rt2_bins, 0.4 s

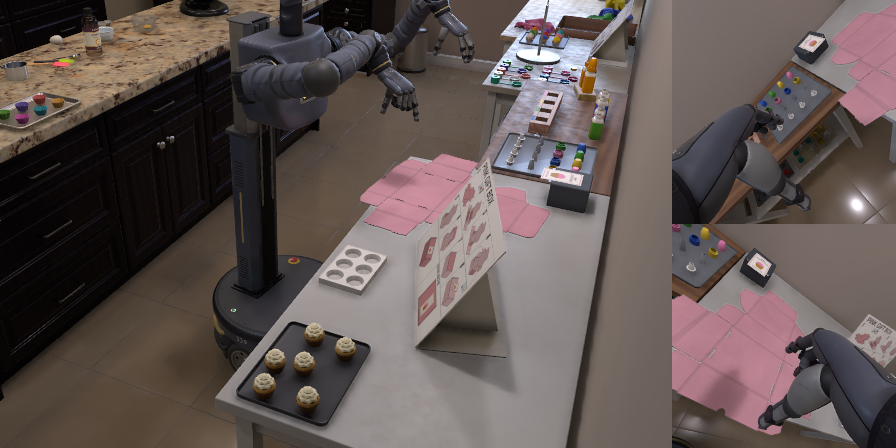R 436 1 228, 2 0 -100, 100 1 2, 64, tips 15 -7 124, 15 100 126, 6 44 74, -10 40 67, -21 39 59. L 407 425 290, 0 0 -100, -100 8 0, 96, tips 15 12 123, 21 -106 124, 4 -106 125, -13 -107 122, -28 -104 102. Base. Camera 1232 -1685 964, -44 74 -52, 85 52 3

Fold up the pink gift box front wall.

0 118 121 114 129 119 137 122 128 129 128 128 127 128 128 127 128 128 128 127 127 128 128 175 83 96 128 128 79 0 128 127 128 128 129 128 128 130 128 128 130 128 128 129 129 128 128 128
